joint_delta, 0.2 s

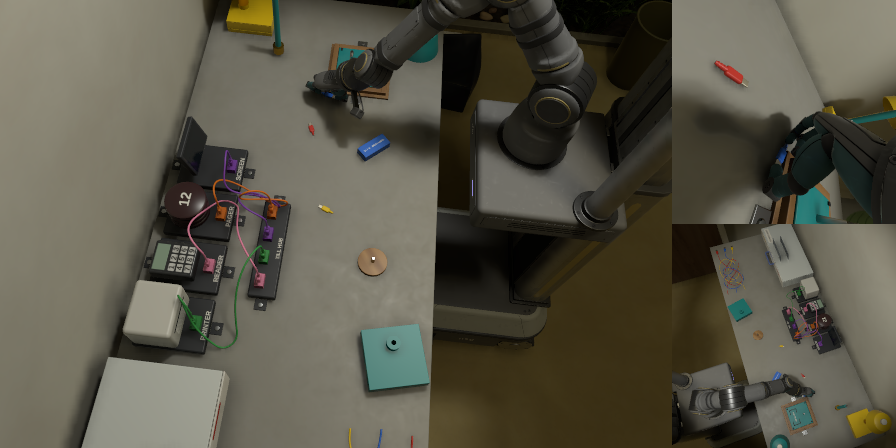R joints 23 33 18 116 73 -26 -84, 510 -109 -1, -6 -29 -95, 97 -24 1, 21, tips 13 16 90, 14 63 91, 6 37 62. Torso joints 542. Base. Camera 439 741 1047, 1 -44 -90, -99 -11 4

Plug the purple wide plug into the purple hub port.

R500502499499503501496496t500501500i500496501m500500499 B500500500
